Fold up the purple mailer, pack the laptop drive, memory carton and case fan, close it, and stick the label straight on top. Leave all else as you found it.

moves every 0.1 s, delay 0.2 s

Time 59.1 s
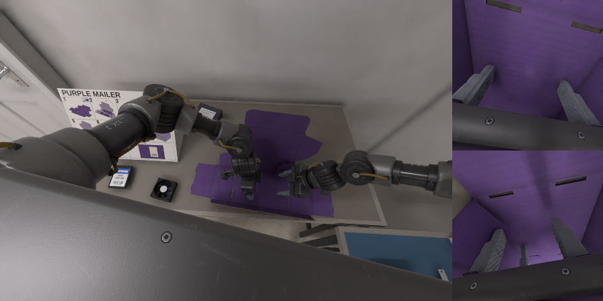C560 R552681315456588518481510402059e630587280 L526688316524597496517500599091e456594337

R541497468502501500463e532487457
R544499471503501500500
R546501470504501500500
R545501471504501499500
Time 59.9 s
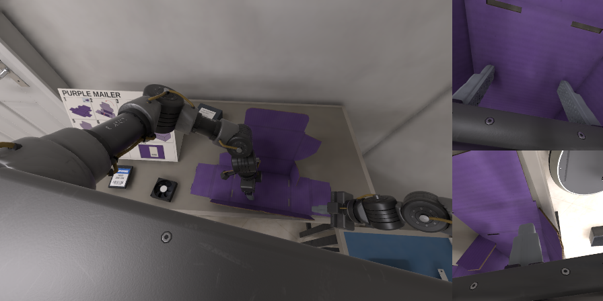C560 R579678290457587524480516403000e649578249 L525688317524597496517500599091e455594337

R477510478e496513500
R467501504e491514522
R474492528497499500500
R490488538493498501500
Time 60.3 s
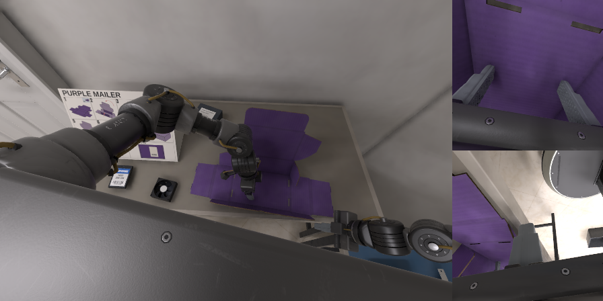C560 R577682279457587525480517404000e651580240 L525688317524597496517500599091e455594338

R495486542491498501500
R488487541491498501500
R476491536491498501500
R467496530492498501500
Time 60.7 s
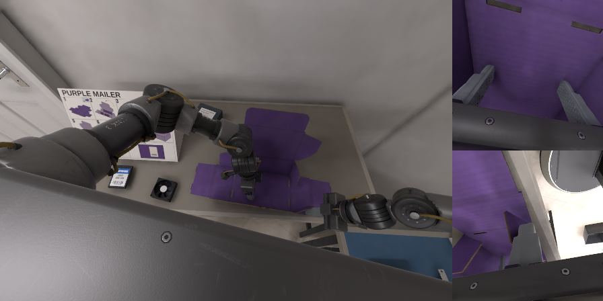C560 R571678291455588516482509402000e647579254 L525688317524597496517500599091e455594337

R460503517495499501500
R459509506e475515530
R462515493
R468516490500500499528
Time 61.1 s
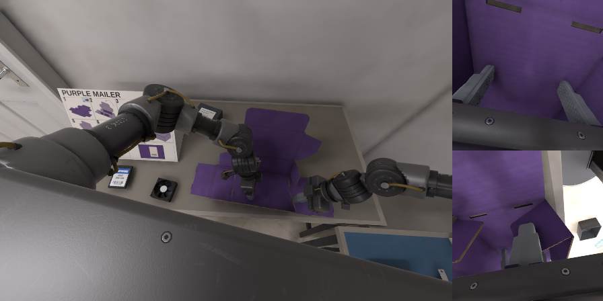C560 R558677300454588508484500401000e639581271 L526688317524597496517500599091e456594337

R478506506499500494500
R485495528498500489540
R488496542497500485540
R487508541497500484540
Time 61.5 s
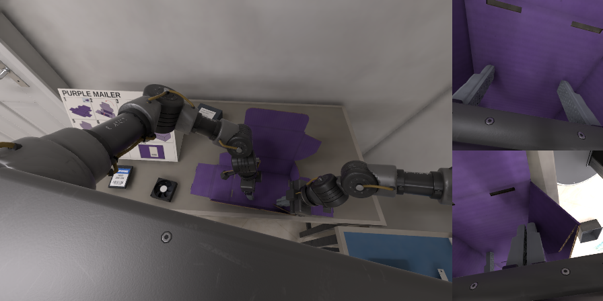C560 R547681300458590507484500401009e630587279 L525688317524597496517500599091e455594338

R490518529498500487540
R495523516499500492540e469508519
R500520506499500497531
R501514502
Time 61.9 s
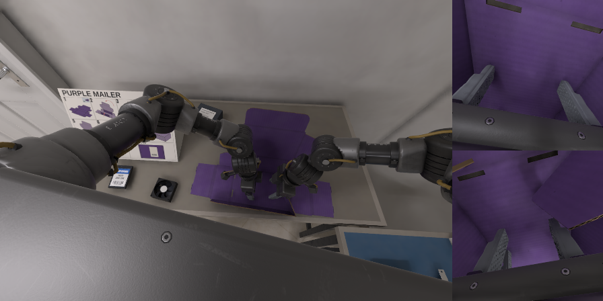C560 R543684313475597504484500401066e614585296 L526688317524597496517500599091e456594337

R501509501
R500508501
R500509501
hold
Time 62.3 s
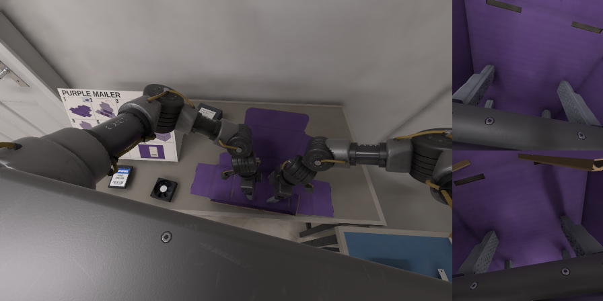C560 R542688314476597504484500401090e610587298 L525688317524597496517500599091e455594338

hold
L495490501499500499500
L487474504498500498496
L471470511495500496500
L455480515492500494493
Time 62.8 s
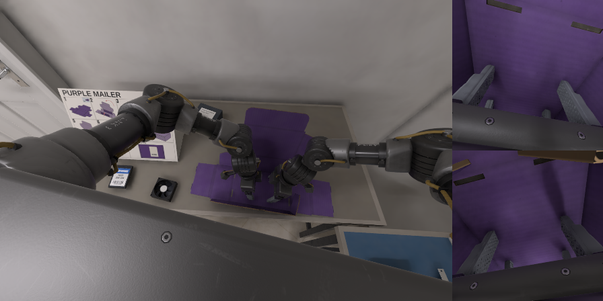C560 R542688314476597504484500401090e610587298 L525687317524597495517500599091e455594338

L445489519490501493500e425488507
L444491519489501492500e426486502
L445491519490501492500
L446492519490501492496
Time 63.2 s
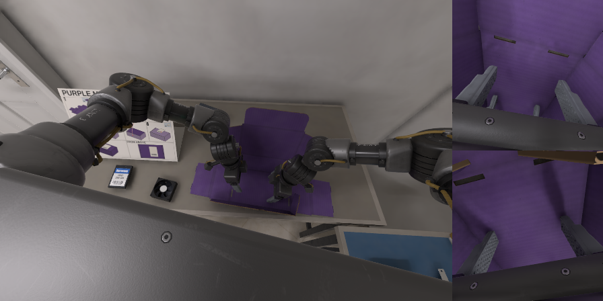C560 R542688314476597504484500401090e610587298 L510678322530594488517507598084e433589343

L451494522491501493500
L459499526492501494500
L478509536494501496500
L499517542
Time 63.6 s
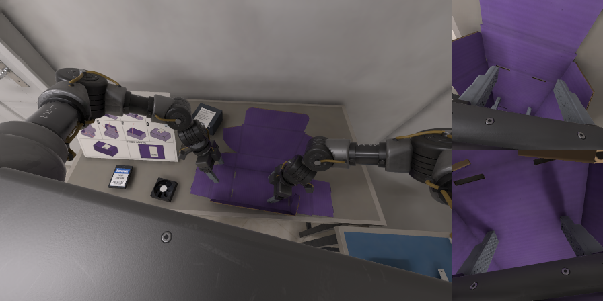C560 R542688314476597504484500401090e610587298 L489675329539589475520518596080e408584340

L523513525
L535504499502499500500e526505506
L529496476509498499500
L514493466516496498500
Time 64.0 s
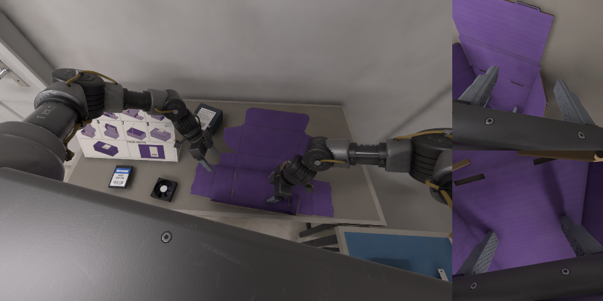C560 R543688314476597504484500401090e610587298 L486679341543585470522522595080e410584340

L510493463521494497500
L517495465522494496500
L529498471519495496500
L537502478514497497500
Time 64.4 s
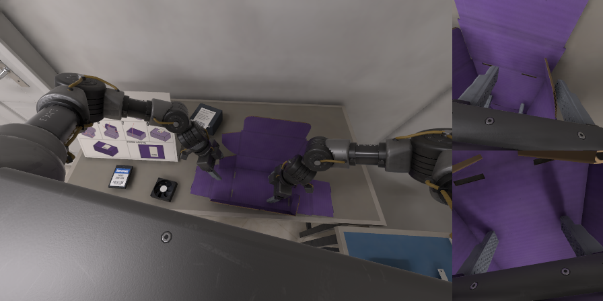C560 R542688314476597504484500401090e610587298 L494677330545588488518504598080e408587339

L543507488
L544512499501500500500e544513503
L539517510497501501500e541507504
L529517513496501501460e532504503
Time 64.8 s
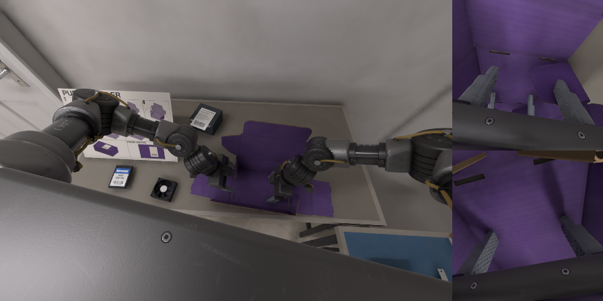C560 R542688314476597504484500401090e609587298 L507677321549587508512484598080e415596336

L510504498495501501460e511500502
L490488479496501500460e492496502
L471484471498501500460
L459490476501500500460
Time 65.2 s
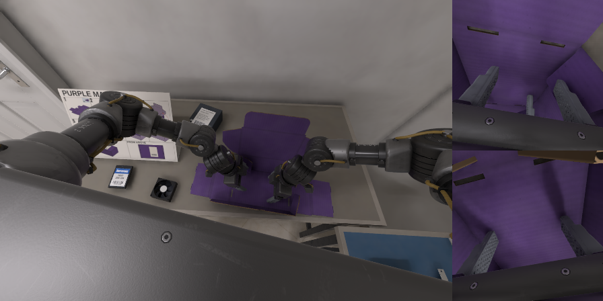C560 R542688314476597504484500401090e609587298 L517682323548588504513489598073e427598337

L451497483502499500460
L448500487503499499470
L447502488503499499500
L448502487503500499500e442497474
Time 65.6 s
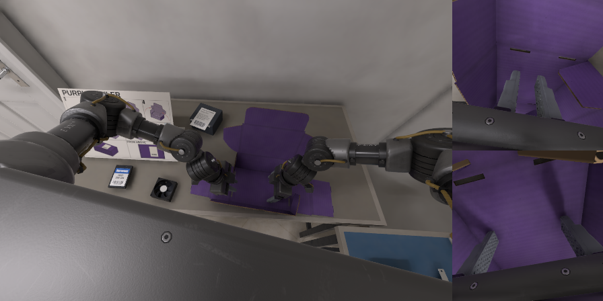C560 R542688314476597504484500401090e610587298 L504677313548588504513488598016e413597335

L453503483503500499500
L461506478503499500500
L474512467
L490516461
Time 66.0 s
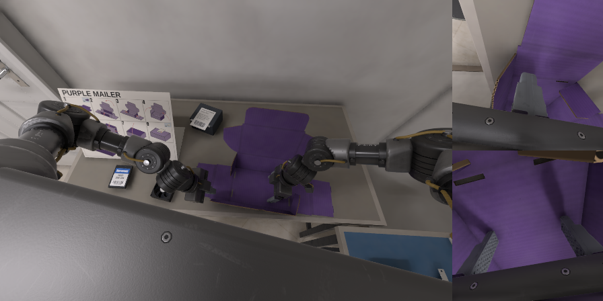C560 R543688314476597504484500401090e610587298 L484677307549587508513484598000e392597325

L515510473
L534501494499500499500e534515513
L534492518496501500500
L523488533493502501500
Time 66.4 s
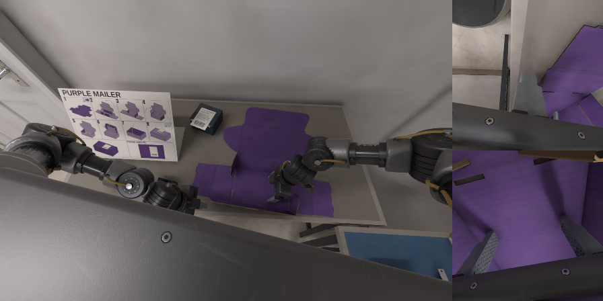C560 R543688315477597504484500401090e610587298 L479682295549587510512482598000e385605315

L518487539491502502500
L523488535490502502500
L533491526491502502500
L542495517493502502500
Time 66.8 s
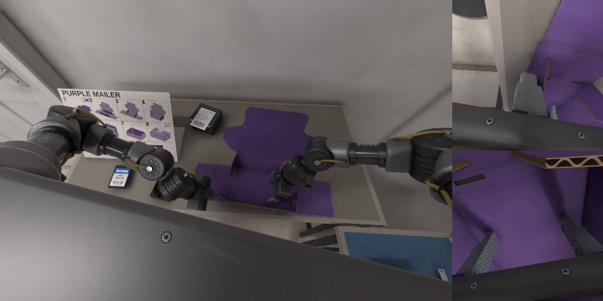C560 R542688314476597504484500401090e609587298 L490678303549587503514489598000e398599328

L544503503495501502500e550501514
L542509492e547509506
L534515482e538517498
L523516480
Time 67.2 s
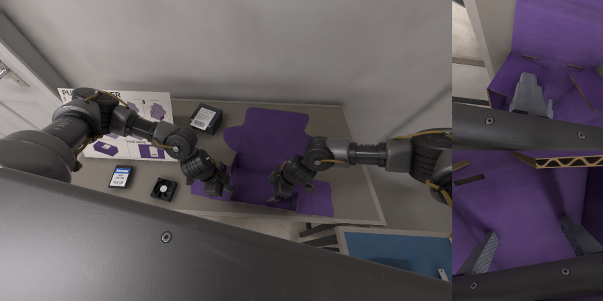C560 R542688314476597504484500401090e609587298 L504676310547588493516499599000e415595337

L500504499
L477489521
L457484525501500499500
L447488514503502500500e446480497
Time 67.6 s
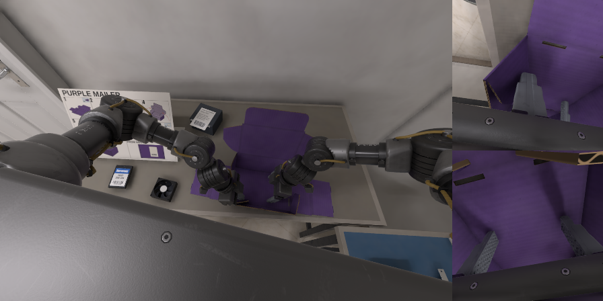C560 R542688314476597504484500401090e609587298 L513680304546588493516500599000e425600336

L447495507507509504500e459480498
L454497508511519508500
L461499513514529513500
L464499517516535515500
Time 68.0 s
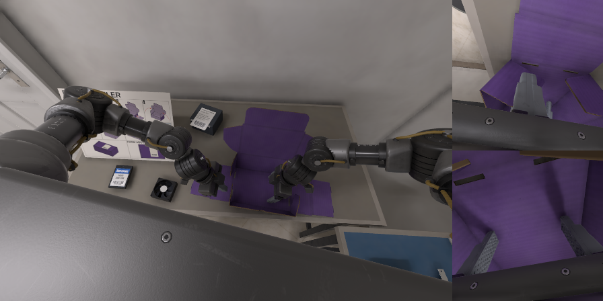C560 R543688314477597504484500401090e610587298 L495675310545589495520495598000e408592336

L466499520515538516500
L467501521513539515500
L470504522510541513500e511479511
L472506522508542511500e507481509
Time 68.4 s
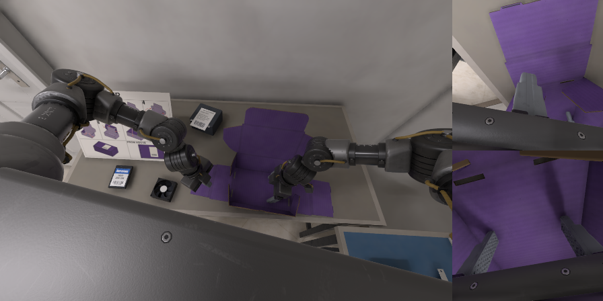C560 R542688314476597504484500401090e609587298 L480675315528596498560484579000e407583340

L473507521506543510500
L474508521505542510500
L475509520504541510500
L478512519504536509500
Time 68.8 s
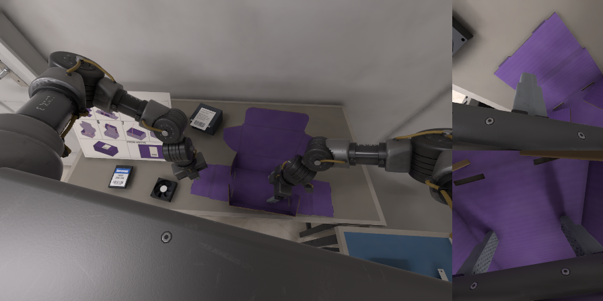C560 R542688314476597504484500401090e610587298 L469676323512599500594489533000e410576343

L487521513502524506500
L495528507501512503500
L500523503
Le504504500
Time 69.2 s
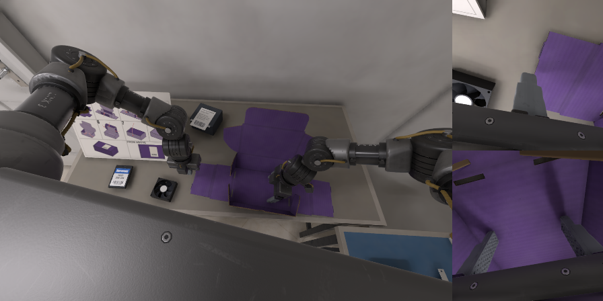C560 R542688314476597504484500401090e610587298 L460681330501600502599499487000e412575344

hold
hold
hold
hold
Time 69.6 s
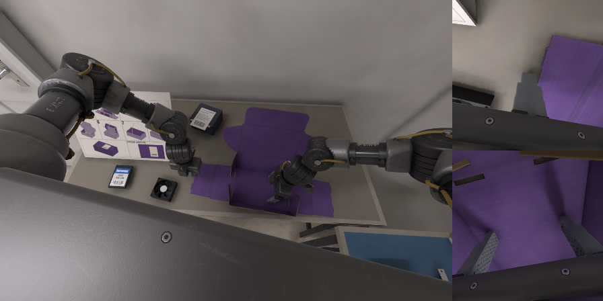C560 R542688314476597504484500401090e610587298 L460686330500600502599500483000e414578344

hold
L501501502
hold
L501502502
hold
L500501502
hold
L501503502
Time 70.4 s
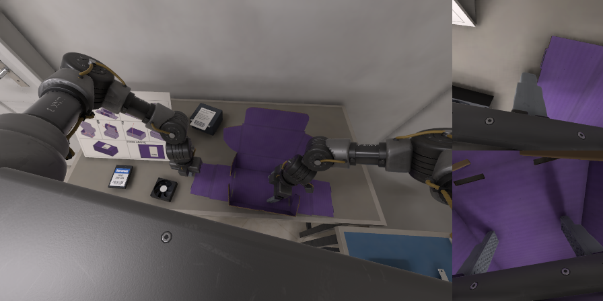C560 R542688314476597504484500401090e610587298 L461687331500600502599500483000e414578344

L501508501
L502510501
L503506501
L505502501
R499509501 L505501501
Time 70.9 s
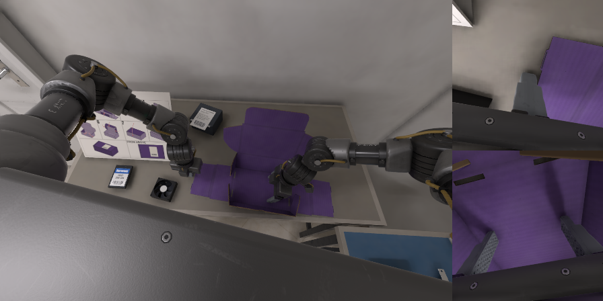C560 R542688314476597504484500401090e610587298 L461689330500600502599500483000e415580343

L505501500
R498509501 L505501500
L504499500
L505496500
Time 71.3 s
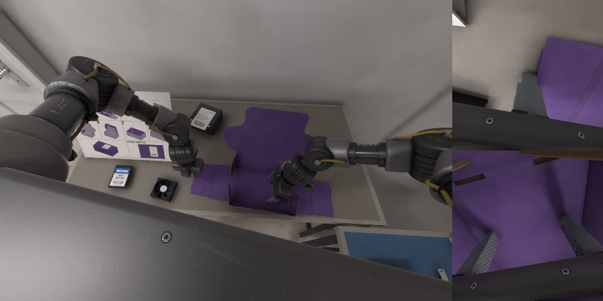C560 R542688314476597504484500401090e609587298 L462689330500600502599500483000e416580344

L506490500
L507484500
L510480500
L512477499
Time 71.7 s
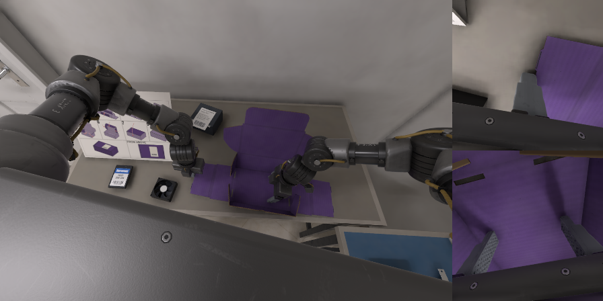C560 R543688314477597504484500401090e610587298 L463688330499600502599501484000e417579344

L515477499
L518478498
L511488499
L497505502
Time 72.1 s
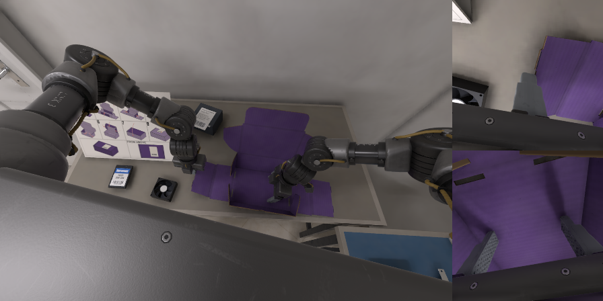C560 R543688314477597504484500401090e609587298 L466679330499600502599501483000e419574346

R499509501 L485521504
L481530504e482516492
R500509501 L485529504500500497500e481515491
L491525502500500494500
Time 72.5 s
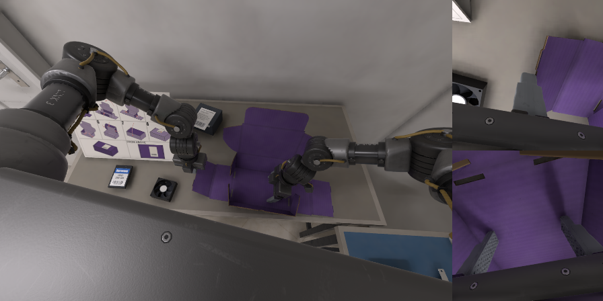C560 R542688314477597504484500401090e609587298 L465679330500600502599501483000e417574346

L499515501500500490500
L506503500500500486500
L512492500501500483500
L514485500503500482500
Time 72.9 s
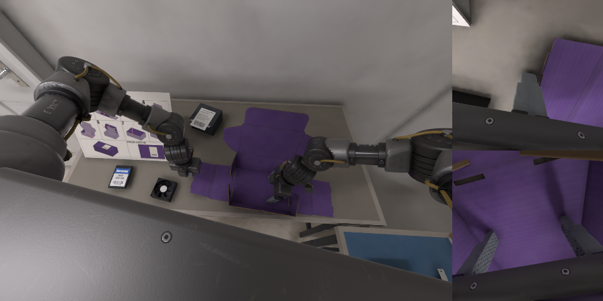C560 R542688314476597504484500401090e609587298 L461688330507600502598494483000e410580342

L515484501504500482500
L516486501504500484500
L516489501503500487500
L517491501503500488500
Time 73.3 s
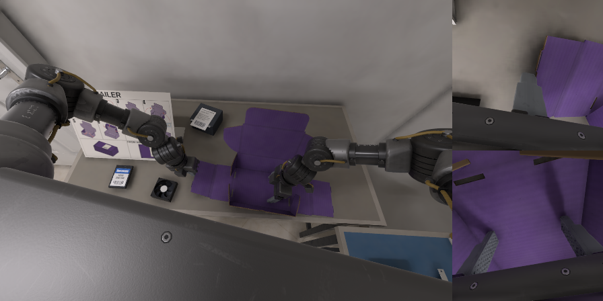C560 R543688314477597504483500401090e610587298 L465684330528596505595473483000e396580336

L521490499505500487500
L525485495509499485500
L527488493510499487500e492517487
L525500494507499492500
